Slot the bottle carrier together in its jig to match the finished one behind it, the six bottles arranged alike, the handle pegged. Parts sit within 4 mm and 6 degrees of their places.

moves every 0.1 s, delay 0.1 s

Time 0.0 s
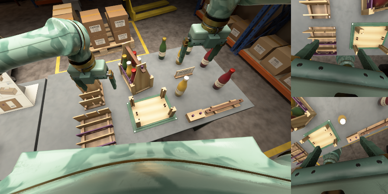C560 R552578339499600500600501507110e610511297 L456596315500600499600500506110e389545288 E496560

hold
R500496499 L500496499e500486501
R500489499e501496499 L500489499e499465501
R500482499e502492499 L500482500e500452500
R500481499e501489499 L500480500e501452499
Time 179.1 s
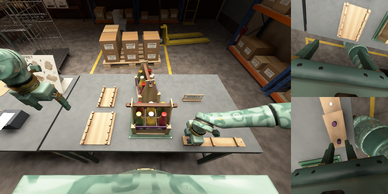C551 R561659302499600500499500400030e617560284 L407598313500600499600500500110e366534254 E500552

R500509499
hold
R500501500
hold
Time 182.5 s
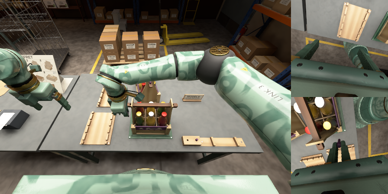C551 R479611315508600499499499400010e545540309 L407598313500600499600500500110e367534254 E500552

R505493530501500500500
R505500519
R503503509
hold
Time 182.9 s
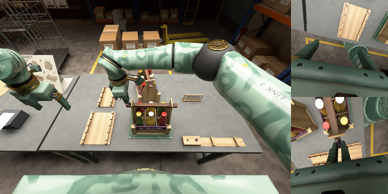C551 R479606330508600500499500400010e543538309 L407598313500600499600500500110e366534254 E500552

hold
hold
R502502500500500499500
R503504500500500498500
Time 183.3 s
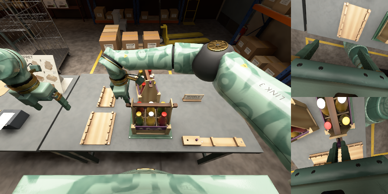C551 R479607331508600500499500400010e543538309 L407598313500600499600500500110e367534254 E500552

R502505499
R501504499
R501504500
R501503500
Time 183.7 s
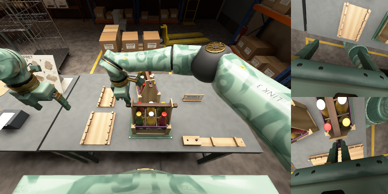C551 R480609331510599500499500400010e542539308 L407598313500600499600500500110e367534254 E500552

R501502500
hold
hold
hold
R500502500500500501500
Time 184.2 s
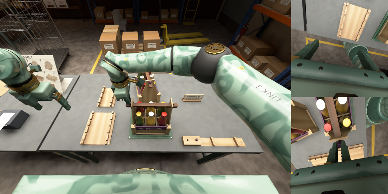C551 R480610331510600500499500400010e543539308 L407598313500600499600500500110e367534254 E500552

R500504500500500502500
R500504500500500503500
R501503499500500503500
R501503499500500503500
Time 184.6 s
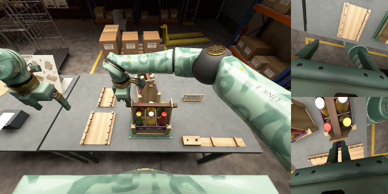C551 R480611331507600500499500400010e544541309 L407598313500600499600500500110e367534254 E500552

R501503499500500503500e507507501
R501502500500500503500e507507501
R501502500500500503500
R501503499500500503500
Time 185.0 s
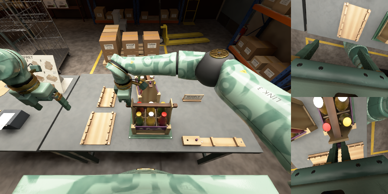C551 R481613331503600500499500400010e547543309 L407598313500600499600500500110e367534254 E500552

R500503499
R500503499500500502500
R500504500
hold
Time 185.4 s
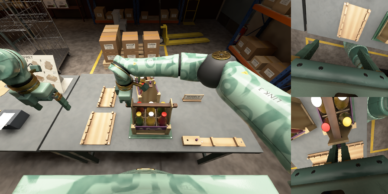C551 R481614331499600500499500400010e549545310 L407598313500600499600500500110e367534254 E500552

hold
hold
R500500499500500500516
hold
hold
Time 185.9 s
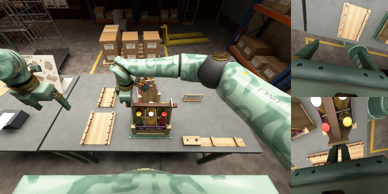C551 R481615331499600500499500400012e549545309 L407598313500600499600500500110e367534254 E500552

hold
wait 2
R501491500
R502482500500500500504
R505479503500501500500
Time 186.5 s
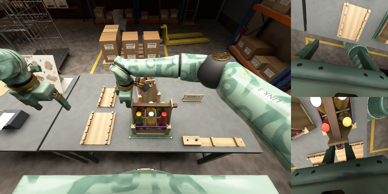C551 R481615331499600500499500400026e549545310 L407598313500600499600500500110e367534254 E500552

R511481507500504500500
R522488514500509500500
R534495521500513500500
R542502524500516500500
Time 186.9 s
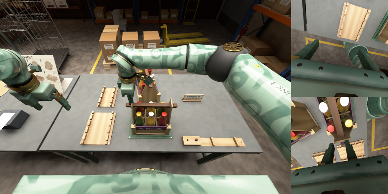C551 R484606333499600500495500400030e554540311 L407598313500600499600500500110e367534254 E500552

R544506523500518500500
R544509521500519500500
R544511519500519500500
R542512515500519500500
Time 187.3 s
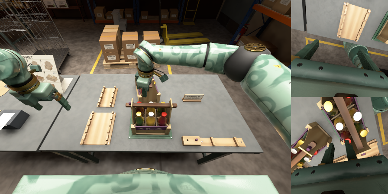C551 R501608343499600500471500404030e568541311 L407598313500600499600500500110e366534254 E500552

R542512512500519500500e530512494
R541512509500519500500
R541512506500519500500
R540513502500519499500
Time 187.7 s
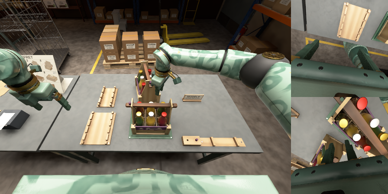C551 R522614350498600500442499418030e581545308 L407598313500600499600500500110e366534254 E500552

R539513499500519499500
R538512495500519500500
R537511491500519500500
R537512487500519500500
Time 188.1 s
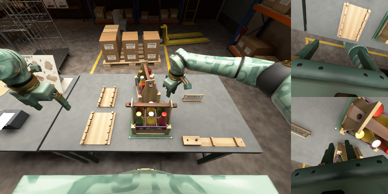C551 R538619351499600500422499438030e593549304 L407598313500600499600500500110e367534254 E500552

R536512484500519500500
R534512481500519500500
R533511480500518500500
R532512477500519500500
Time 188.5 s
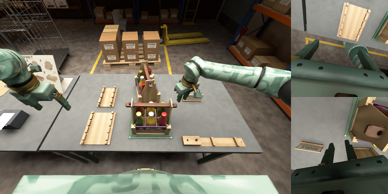C551 R552624345499600501409499459030e606552296 L407598313500600499600500500110e366534254 E500552

R530512475500519500500
R529512473499519500500
R528513471499519500500
R526514469500518500500
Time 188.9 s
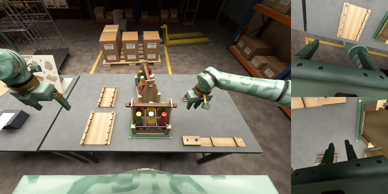C551 R567630334499600501401499490030e618554285 L407598313500600499600500500110e366534254 E500552

R525516467500519499500
R522518466500519500500
R518521465499519500500
R511526463499519500500
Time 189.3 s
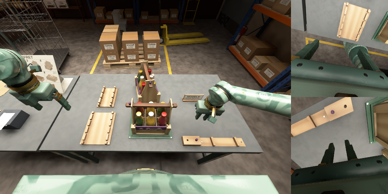C551 R577636321499600502402499518030e627556273 L407598313500600499600500500110e366534254 E500552

R503531465500518500500
R495535471500516500500
R489534479500513500500
R489528487500508500500
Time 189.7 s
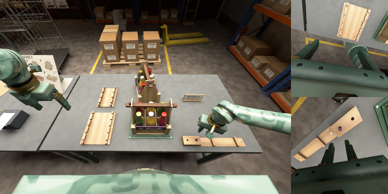C551 R579650307499600501410499543030e630561265 L407598313500600499600500500110e366534254 E500552

R491520493500504500500
R496510498
hold
hold
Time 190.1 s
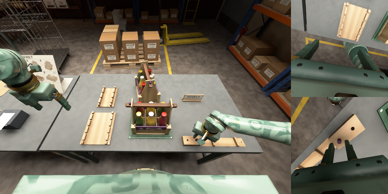C551 R576659303499600501414499550030e627567266 L407598313500600499600500500110e366534254 E500552

hold
R500504499
R499509499500501501500
R499511500
R499508500
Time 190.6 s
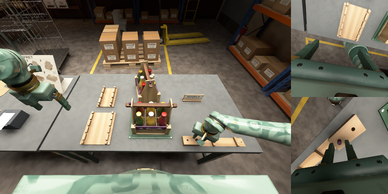C551 R576660303499600501414499550030e626568266 L407598313500600499600500500110e366534254 E500552

R500504500
hold
R500500500
R500500500500500500470
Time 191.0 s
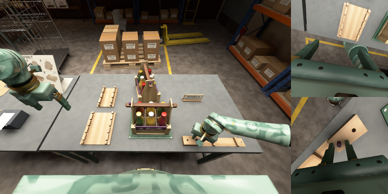C551 R576663303498600501414498551030e626569266 L407598313500600499600500500110e366534254 E500552

hold
hold
hold
hold
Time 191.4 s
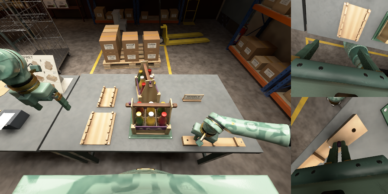C551 R576663303498600501414498551010e626569266 L407598313500600499600500500110e366534254 E500552

hold
R500490499
R500481500
R500477503
R501475507500502500500
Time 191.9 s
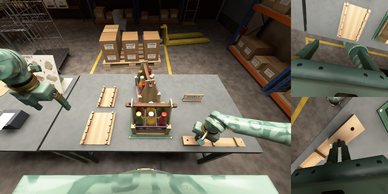C551 R576659303498600501414498551010e627567265 L407598313500600499600500500110e366534254 E500552

R503473517499506500500
R504471528499509501500
R504469539499513501500
R503467544499516501500e493489521
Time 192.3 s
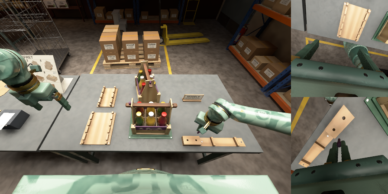C551 R577646312497600500420498559010e628563267 L407598313500600499600500500110e366534254 E500552

R501468545498518501500
R499468546499519501500
R493468543499519501500
R488469539499519501500
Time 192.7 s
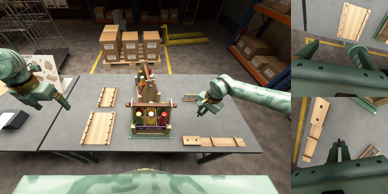C551 R577632331495600499438498579010e624558276 L407598313500600499600500500110e366534254 E500552

R480468531499519501500
R472467522500519501500
R464467509500519501500
R458469496499519502500
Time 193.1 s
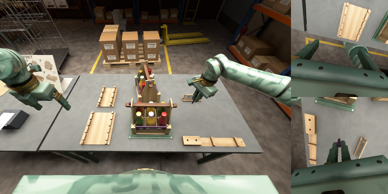C551 R567618343493600499463499593010e617556286 L407598313500600499600500500110e366534254 E500552

R455471486499519502500
R455475480499518502500
R459481478500516502500
R465488480500513501500
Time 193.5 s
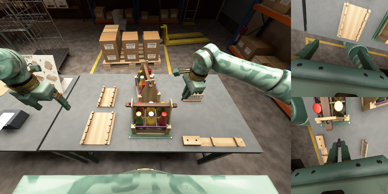C551 R548607337490600500489499599010e612554291 L407598313500600499600500500110e367534254 E500552

R475498484499509501500
R485505490499505501500
R493505495
hold
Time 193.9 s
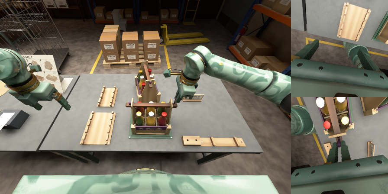C551 R539606332489599501501499600010e608557294 L407598313500600499600500500110e367534254 E500552

hold
hold
R499502500
R498504500499500501500
R498504500
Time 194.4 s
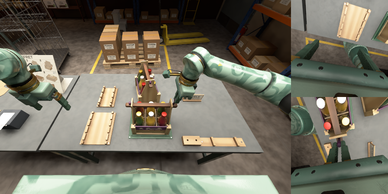C551 R538607331489599500501500600010e607557294 L407598313500600499600500500110e366534254 E500552

R498504500
R499504500
R500504499
hold
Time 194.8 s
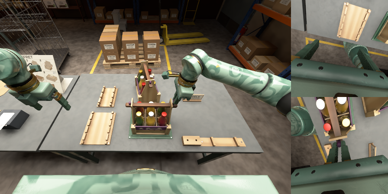C551 R538609331488599500501500600010e607559294 L407598313500600499600500500110e367534254 E500552

R500501500
R500500500
hold
hold
hold
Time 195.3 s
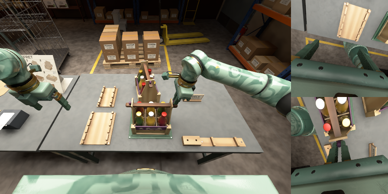C551 R538609331488599500501500600010e607559294 L407598313500600499600500500110e367534254 E500552

R500502500
R501505500500500499500
R500505499500500498500
R500503499501500497500
R500502500501500497500
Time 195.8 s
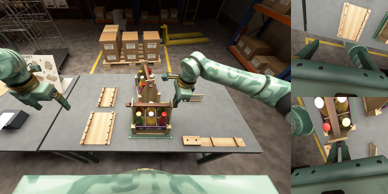C551 R538611331490599500501501600010e606559294 L407598313500600499600500500110e366534254 E500552

R500502500500500497500
R499502500500500497500
R499503500500500497500
R500503500500500497500
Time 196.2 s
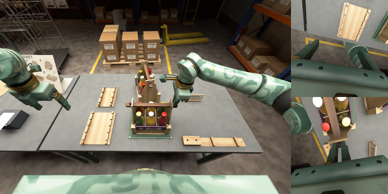C551 R538612331493600500501500600010e604559295 L407598313500600499600500500110e366534254 E500552

R500502500500500497500
R500503499
R500504499500500499500
R500503499
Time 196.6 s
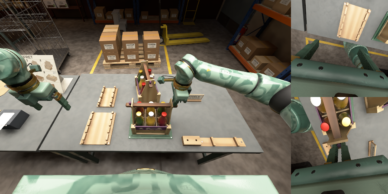C551 R537613331498600500501500600010e603559296 L407598313500600499600500500110e366534254 E500552

hold
hold
R500500500500500500515
hold
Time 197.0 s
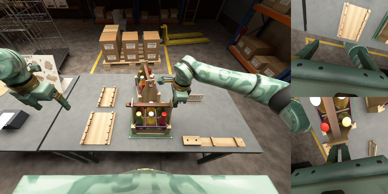C551 R537614331498600500501500600010e603559296 L407598313500600499600500500110e367534254 E500552

hold
hold
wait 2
R500490500
R501481500500500500540
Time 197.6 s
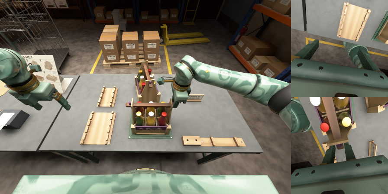C551 R537614331498600500501500600025e602559296 L407598313500600499600500500110e367534254 E500552

R508475501500500500540
R517475503500500500540
R531475508500500499540
R542477511500500499536
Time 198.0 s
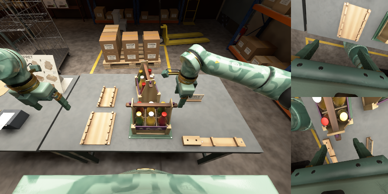C551 R542604333498600501501499600089e606554296 L407598313500600499600500500110e367534254 E500552

R549479512
R550480512
R544482512
R537486510
